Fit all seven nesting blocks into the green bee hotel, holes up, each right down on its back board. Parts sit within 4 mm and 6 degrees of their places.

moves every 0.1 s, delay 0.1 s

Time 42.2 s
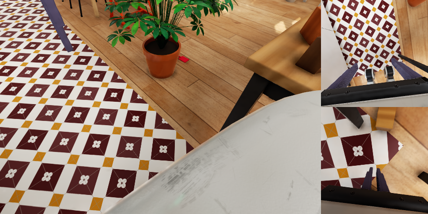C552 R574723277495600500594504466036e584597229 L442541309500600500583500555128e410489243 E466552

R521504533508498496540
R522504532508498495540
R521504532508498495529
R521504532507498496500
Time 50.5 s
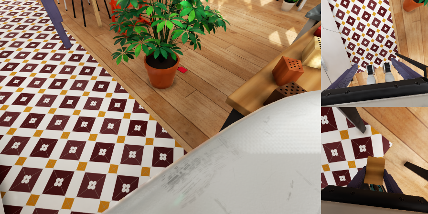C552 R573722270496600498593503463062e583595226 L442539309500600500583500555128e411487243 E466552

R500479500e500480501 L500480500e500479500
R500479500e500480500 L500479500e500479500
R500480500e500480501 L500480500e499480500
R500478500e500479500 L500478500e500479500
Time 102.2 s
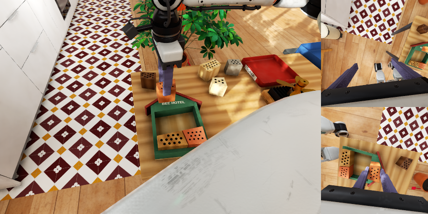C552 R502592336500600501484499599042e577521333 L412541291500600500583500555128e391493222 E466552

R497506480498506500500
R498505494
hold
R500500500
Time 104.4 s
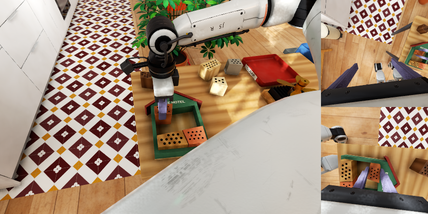C552 R501611331500600500490500600042e574527335 L412541291500600500583500555128e392493222 E466552

R500504500
hold
hold
R499502500500500500519
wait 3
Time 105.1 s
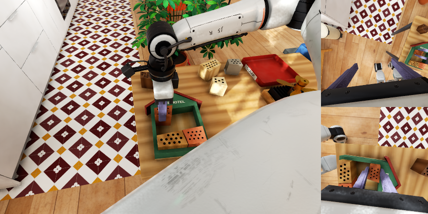C552 R500611331500600500490500600042e573528335 L412541291500600500583500555128e391493222 E466552

hold
hold
R500493501
R500483502
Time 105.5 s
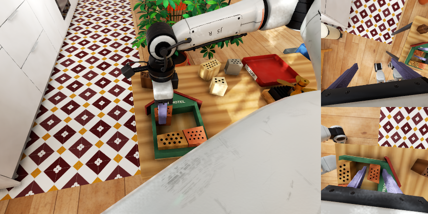C552 R500612331500600500490500600061e573527335 L412541291500600500583500555128e392493222 E466552

R496479512500502500500
R491482529500504500500
R485489545500506500500
R481496557500508500500
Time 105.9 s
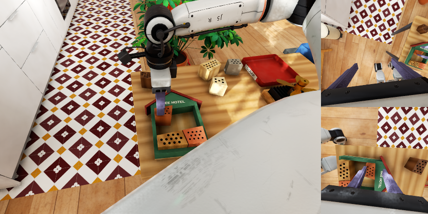C552 R498604340500600500494500600061e571525336 L412541291500600500583500555128e392493222 E466552

R479499563500509500500e469500506
R478500564500509500500e463501505
R480502559501509500500e462504503
R483505552502507500500e463508501
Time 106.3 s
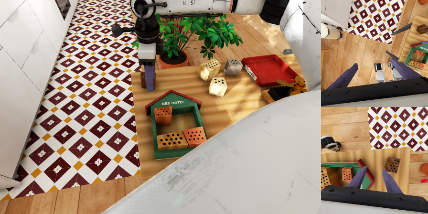C552 R489604367500600499508501600061e555527338 L412541291500600500583500555128e391493222 E466552

R488505537502505500500e470508500
R494505518e486504499
R498503506
R499501502
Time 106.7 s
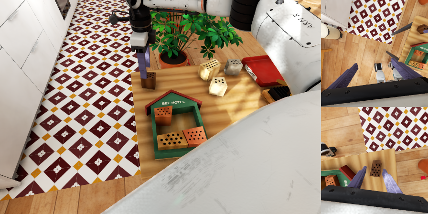C552 R485605380500600499514501599061e546529338 L412541291500600500583500555128e392493222 E466552

hold
hold
hold
hold
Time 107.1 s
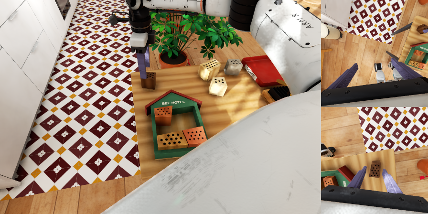C552 R485605380500600500514500599061e546529338 L412541291500600500583500555128e391493222 E466552

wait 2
R501503502
R502508503
R501515502
R501519501
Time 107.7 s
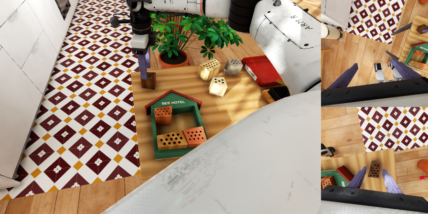C552 R485609381500600500514500599061e546531338 L412541291500600500583500555128e391493222 E466552

R500516501
R500510501
hold
hold
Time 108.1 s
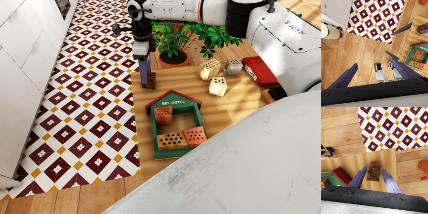C552 R485614381500600500514500599061e545533338 L412541291500600500583500555128e391493222 E466552

R500500500
hold
R500500500500500501460
R500500500500500500460
R500500500500500500460
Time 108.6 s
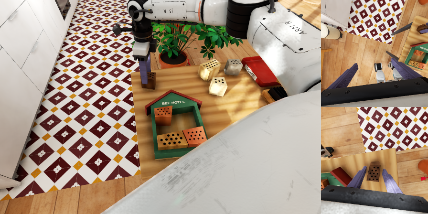C552 R485614381500600500514500599051e546533338 L412541291500600500583500555128e391493222 E466552

R500500500500500500460
R500500500500500500490
R500500500500500500490
R500499500500500500490
R500492500
R500481498500499500500
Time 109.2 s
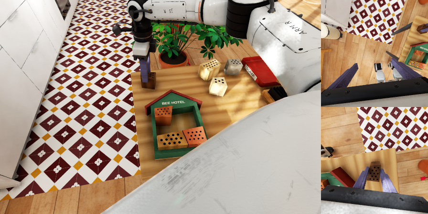C552 R485613381500600500514500599042e546533338 L412541291500600500583500555128e391493222 E466552

R502462490500493500500
R505448480499485500500
R510455464499472500500
R514472449499461500500
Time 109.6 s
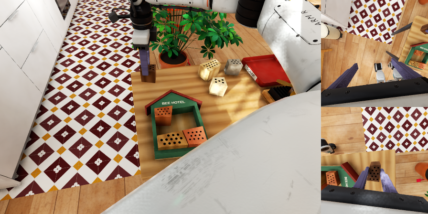C552 R487596375500600501497499600042e555524338 L412541291500600500583500555128e391493222 E466552

R516487442499456500500e535491496
R516496440499454500500e531494495
R516500440499454499500
R516500440499454499500
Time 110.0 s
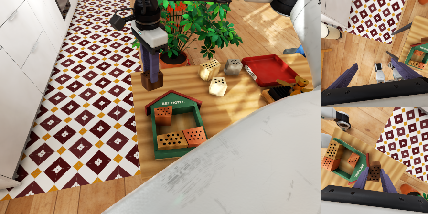C552 R493591350499600501436498577042e569521336 L412541291500600500583500555128e391493222 E466552

R515500440498454499500
R515502442498455499500
R513504450499461500500
R510506462499470500500e503500499
